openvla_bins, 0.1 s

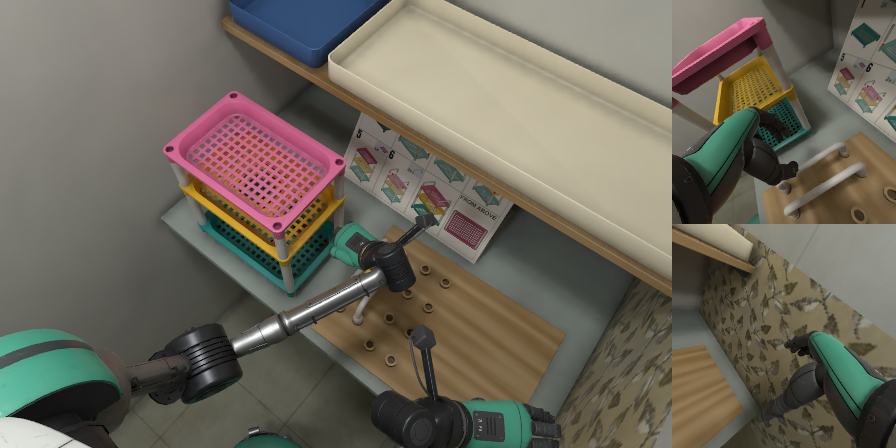R 243 283 727, 34 39 85, 94 -7 -34, 96, tips 15 -12 123, 21 106 124, 4 106 125, -13 107 122, -28 104 102. L 49 52 1032, 10 30 95, 72 63 -28, 41, tips 15 -19 124, 24 -74 126, 7 -74 125, -10 -40 66, -22 -39 60. Camera 1094, 0 -50 -87

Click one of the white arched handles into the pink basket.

128 128 128 128 128 128 255 128 128 128 128 128 128 128 128 128 128 128 128 128 128 128 131 133 139 128 131 120 108 128 128 128 128 128 128 128 128 128 128 128 128 128 128 128
